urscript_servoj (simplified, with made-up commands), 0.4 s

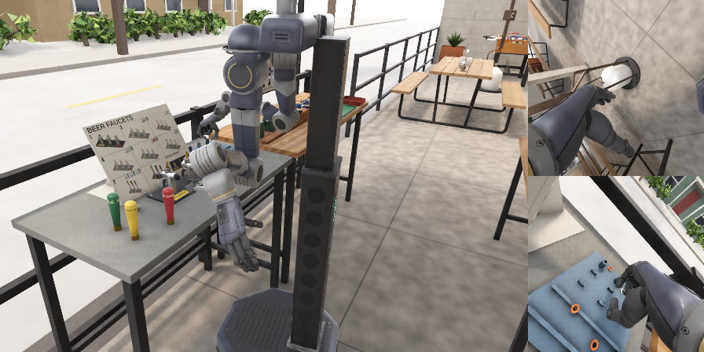R joints 76 26 -58 80 34 -60 -22, 489 -402 60, -2 0 -100, 100 1 -2, 11, tips 17 29 107, 17 65 107, 6 43 74, -10 40 67, -21 39 60. L joints 1 1 89 114 -31 -100 -27, -28 462 139, -59 -43 -69, 5 -87 49, 96, tips 15 12 123, 21 -106 124, 4 -106 125, -13 -107 122, -28 -104 102. Torso joints 734. Base. Camera -269 1202 682, 26 -87 -42, -96 -30 3
right: servoj([1.3190, 0.4475, -1.0156, 1.4021, 0.5989, -1.0542, -0.3845])
right: rq_move(227)
right: set_thumb([0.017, 0.029, 0.107])
right: set_index([0.017, 0.065, 0.107])
right: set_middle([0.006, 0.043, 0.074])
right: set_ring([-0.010, 0.040, 0.067])
right: set_little([-0.021, 0.039, 0.060])
left: servoj([0.0099, 0.0199, 1.5562, 1.9925, -0.5485, -1.7517, -0.4779])
left: rq_move(0)
left: set_thumb([0.015, 0.012, 0.123])
left: set_index([0.021, -0.106, 0.124])
left: set_middle([0.004, -0.106, 0.125])
left: set_ring([-0.013, -0.107, 0.122])
left: set_little([-0.028, -0.104, 0.102])
set_torso([0.734])
set_base([0.000, 0.000, 0.0000])

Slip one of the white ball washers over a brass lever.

right: servoj([1.3521, 0.5316, -1.0247, 1.3141, 0.8350, -1.0784, -0.7717])
right: rq_move(226)
right: set_thumb([0.017, 0.028, 0.106])
right: set_middle([0.006, 0.043, 0.075])
left: servoj([0.0103, 0.0205, 1.5554, 1.9921, -0.5496, -1.7514, -0.4775])
